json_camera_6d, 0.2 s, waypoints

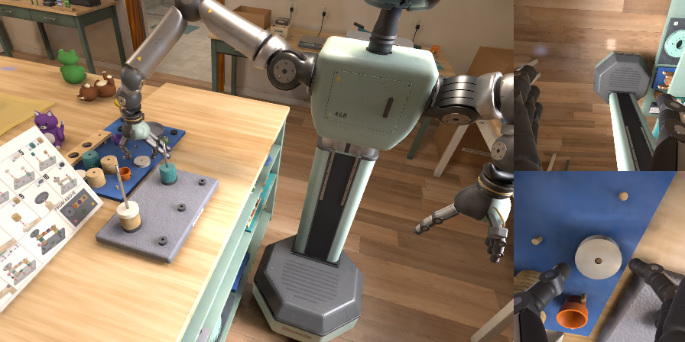R -427 -58 1169, -6 78 62, 99 -2 13, 65, tips 0 -42 145, 23 101 131, 0 41 147, -23 101 131. L 437 148 694, -6 77 63, -95 -25 20, 126, tips 0 76 145, 23 -74 147, 0 -74 147, -23 -74 147. Base. Camera 1611, 7 -77 -63
{"right": {"position": [-0.427, -0.058, 1.169], "rotation": [-0.112, -0.624, 0.773, 0.992, -0.022, 0.126], "gripper": 0.065, "thumb": [0.000, -0.042, 0.145], "index": [0.023, 0.101, 0.131], "middle": [0.000, 0.041, 0.147], "ring": [-0.023, 0.101, 0.131]}, "left": {"position": [0.437, 0.148, 0.694], "rotation": [-0.313, 0.585, -0.748, -0.948, -0.245, 0.205], "gripper": 0.126, "thumb": [0.000, 0.076, 0.145], "index": [0.023, -0.074, 0.147], "middle": [0.000, -0.074, 0.147], "ring": [-0.023, -0.074, 0.147]}, "base": [0.000, 0.000, 0.000]}

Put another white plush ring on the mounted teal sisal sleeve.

{"right": {"position": [-0.429, -0.045, 1.180], "rotation": [-0.111, -0.624, 0.773, 0.992, -0.019, 0.127], "gripper": 0.065, "thumb": [0.000, -0.042, 0.145], "index": [0.023, 0.103, 0.129], "middle": [0.000, 0.041, 0.147], "ring": [-0.023, 0.103, 0.130]}, "left": {"position": [0.437, 0.148, 0.694], "rotation": [-0.313, 0.584, -0.749, -0.947, -0.246, 0.204], "gripper": 0.126, "thumb": [0.000, 0.076, 0.145], "index": [0.023, -0.074, 0.147], "middle": [0.000, -0.074, 0.147], "ring": [-0.023, -0.074, 0.147]}, "base": [0.000, 0.000, 0.000]}
